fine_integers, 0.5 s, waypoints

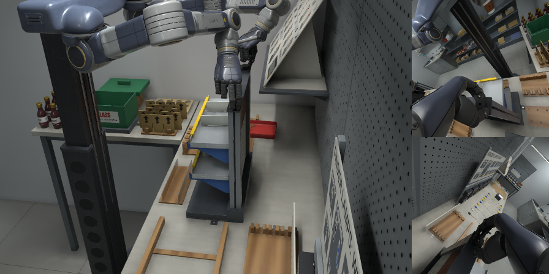R 483 -154 409, 1 0 -100, 18 -98 0, 24, tips 15 27 125, 24 66 126, 7 67 126, -9 40 66, -22 39 59. L 482 167 408, -1 -1 -100, 86 51 -1, 20, tips 17 -29 124, 24 -63 124, 5 -66 124, -10 -41 62, -21 -40 56. Base. Camera 617 -1228 912, -18 85 -50, 98 18 -4
48274,-15371,40884,31267,2864,82,2441,1519,2720,12464,2450,6625,12559,662,6697,12554,-950,3992,6553,-2153,3926,5883,48198,16657,40818,-15543,-27284,117,2042,1736,-2914,12353,2378,-6340,12421,543,-6574,12403,-957,-4071,6169,-2079,-3993,5555,0,0,0

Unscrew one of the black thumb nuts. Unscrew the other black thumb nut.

48114,-15434,40928,27896,14422,20,758,1420,3185,12316,2311,6113,12467,583,6380,12406,-944,3989,6008,-2096,3931,5454,48003,16637,40953,-4104,-31182,-103,774,1537,-3408,12233,2286,-6293,12435,658,-6427,12323,-952,-4160,5723,-2114,-4090,5162,-15,-6,-2
